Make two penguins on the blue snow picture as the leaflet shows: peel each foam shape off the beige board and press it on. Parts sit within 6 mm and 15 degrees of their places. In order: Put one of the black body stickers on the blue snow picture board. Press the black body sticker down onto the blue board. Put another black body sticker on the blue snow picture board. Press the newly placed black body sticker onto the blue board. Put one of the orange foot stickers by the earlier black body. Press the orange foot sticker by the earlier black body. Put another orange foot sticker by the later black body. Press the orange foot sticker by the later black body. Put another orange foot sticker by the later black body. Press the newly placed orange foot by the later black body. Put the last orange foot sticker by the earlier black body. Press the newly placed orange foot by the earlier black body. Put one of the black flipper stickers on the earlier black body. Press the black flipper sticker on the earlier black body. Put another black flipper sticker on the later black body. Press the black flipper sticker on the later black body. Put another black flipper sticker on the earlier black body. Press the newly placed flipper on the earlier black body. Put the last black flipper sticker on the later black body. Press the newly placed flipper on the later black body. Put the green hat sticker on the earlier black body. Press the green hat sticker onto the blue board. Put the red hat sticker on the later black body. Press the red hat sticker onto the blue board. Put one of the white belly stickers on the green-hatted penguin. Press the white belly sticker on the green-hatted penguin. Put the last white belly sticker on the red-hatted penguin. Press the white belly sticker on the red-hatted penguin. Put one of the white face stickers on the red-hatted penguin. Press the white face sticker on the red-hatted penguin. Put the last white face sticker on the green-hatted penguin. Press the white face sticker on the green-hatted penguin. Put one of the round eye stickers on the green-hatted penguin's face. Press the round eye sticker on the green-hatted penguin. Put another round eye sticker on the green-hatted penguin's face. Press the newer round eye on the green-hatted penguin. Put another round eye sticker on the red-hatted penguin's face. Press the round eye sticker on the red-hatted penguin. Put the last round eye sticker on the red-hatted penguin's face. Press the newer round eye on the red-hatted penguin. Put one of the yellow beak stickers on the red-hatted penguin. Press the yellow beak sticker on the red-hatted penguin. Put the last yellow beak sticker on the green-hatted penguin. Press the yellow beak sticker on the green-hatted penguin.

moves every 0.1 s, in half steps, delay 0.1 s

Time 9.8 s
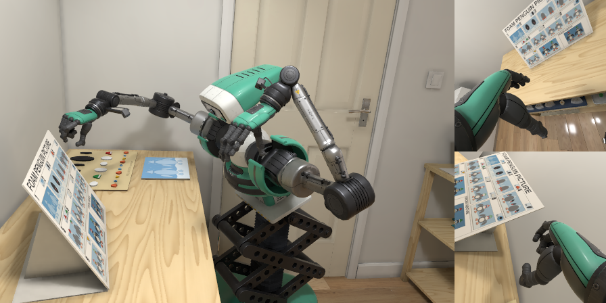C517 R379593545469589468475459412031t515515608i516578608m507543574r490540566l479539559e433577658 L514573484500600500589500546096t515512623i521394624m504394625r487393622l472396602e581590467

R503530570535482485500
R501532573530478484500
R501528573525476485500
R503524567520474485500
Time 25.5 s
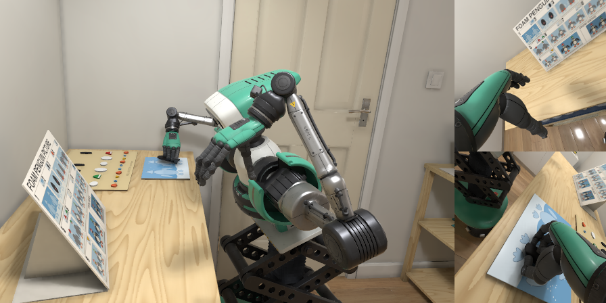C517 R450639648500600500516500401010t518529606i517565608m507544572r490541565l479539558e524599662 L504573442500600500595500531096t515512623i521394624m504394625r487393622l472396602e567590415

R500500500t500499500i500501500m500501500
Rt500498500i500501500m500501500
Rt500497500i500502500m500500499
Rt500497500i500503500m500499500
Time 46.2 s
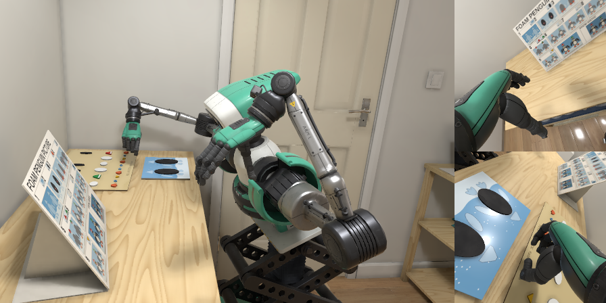C517 R408628634500600502517502401017t517524606i517567607m507544573r490540565l479539559e481596656 L504573442500600500595500531096t515512623i521394624m504394625r487393622l472396602e567590415

R448524516
R473516508
hold
hold
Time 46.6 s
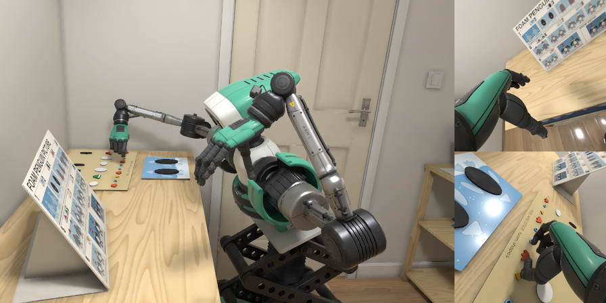C517 R396632637501600500517500401016t517525606i517569608m507543575r490540566l478539560e468596649 L503573442500600500595500531096t515512623i521394624m504394625r487393622l472396602e567590415

R502500501
R499504502
R499516502499498502500
R498528503
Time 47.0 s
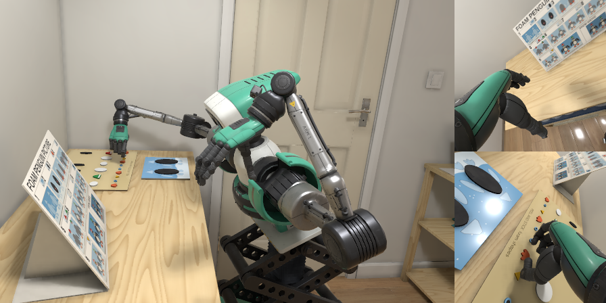C517 R396632638500600500517500401016t517525606i517570608m507543575r490540566l478539560e468596649 L504573442500600500595500531096t515512623i521394624m504394625r487393622l472396602e567590415

R499528502
R500522500
R500516500
R500510500
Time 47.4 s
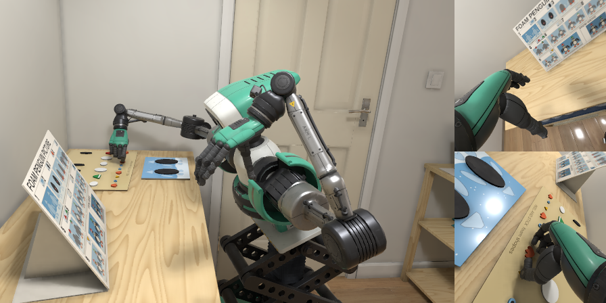C517 R396638638500600500518500402016t517525606i517570608m507543575r490540566l478539560e469598649 L504573442500600500595500531096t515512623i521394624m504394625r487393622l472396602e567590415

R500504500
hold
R500500500t500502500i500497500
Rt501508500i501492500
Rt501506500i500498500
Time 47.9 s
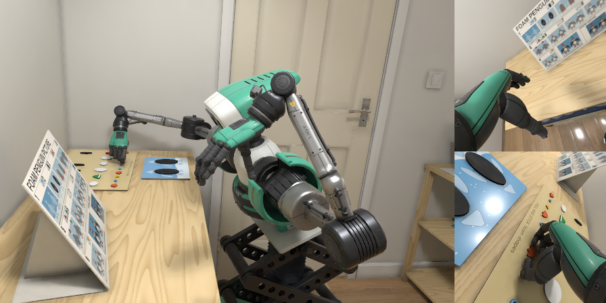C517 R396639638500600500518500402015t517526606i517568608m507543575r490540566l478539560e469598649 L504573442500600500595500531096t515512623i521394624m504394625r487393622l472396602e567590415

Rt500501500i500499499m500500498r500500498l501500498
Rt500499499m500500497r500500497
Rt500500499i500497499m500500497r500500497l501500497
Rm500500497r500500497l500500497
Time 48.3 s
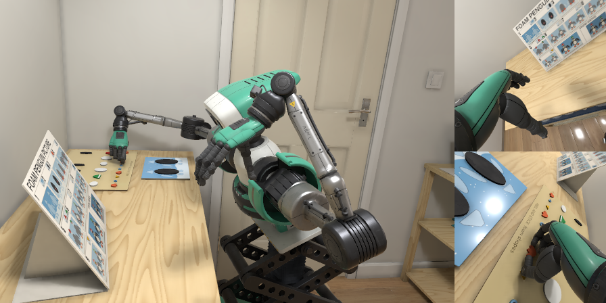C517 R396639638500600500518500402011t517529606i517567607m507543572r490540564l479539558e469598649 L504573442500600500595500531096t515512623i521394624m504394625r487393622l472396602e567590415

Rt500501500m500500497r500500497
Rt500501500i500496499m500500497r500500497l500501498
Rm500500497r500501498
Rl500501499
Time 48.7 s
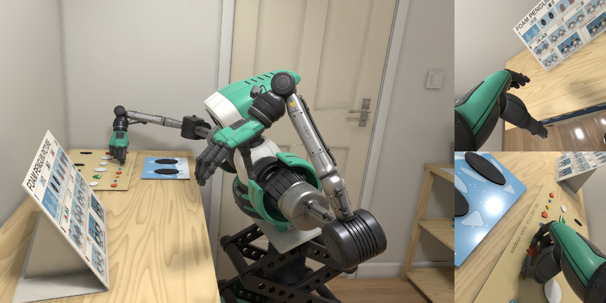C517 R396639638500600500518500402010t517530606i517567607m507543569r490540561l479539555e469598649 L504573442500600500595500531096t515512623i521394624m504394625r487393622l472396602e567590415

Rm500501498r499501499l500501499
Rr499501499
R501498503
R501496503
R501494503
